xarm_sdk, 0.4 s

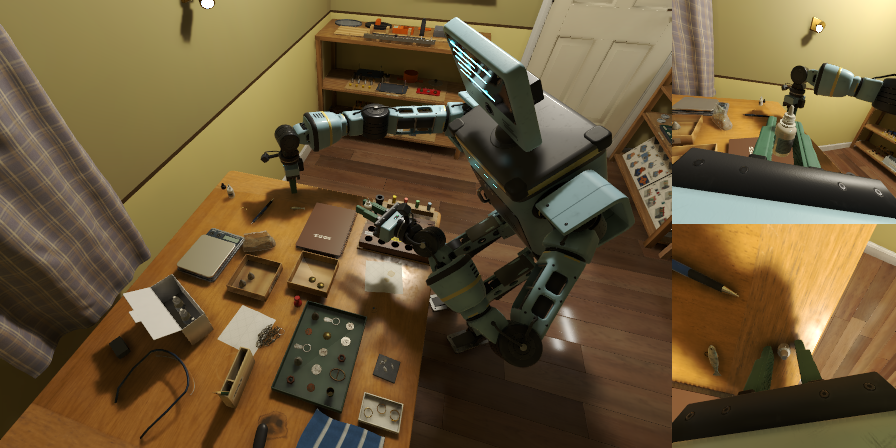R 718 -325 17, 0 0 -100, -1 -100 0, 30. L 556 3 176, 59 -81 -1, -81 -59 -2, 23. Base. Camera 806 665 843, -17 -67 -72, -97 25 0
right.set_servo_cartesian([718.3, -325.3, 16.9, 179.9, 0.2, -0.5])
right.set_gripper_position(234)
left.set_servo_cartesian([556.2, 2.6, 175.8, -115.1, -88.6, -119.0])
left.set_gripper_position(175)
base.move(0.0, 0.0, 0.0)

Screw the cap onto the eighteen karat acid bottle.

right.set_servo_cartesian([718.3, -325.4, 10.2, 179.9, 0.2, -0.5])
left.set_servo_cartesian([556.2, 2.5, 175.8, -114.9, -88.6, -119.2])
left.set_gripper_position(160)
base.move(-0.1, -0.1, 0.0)
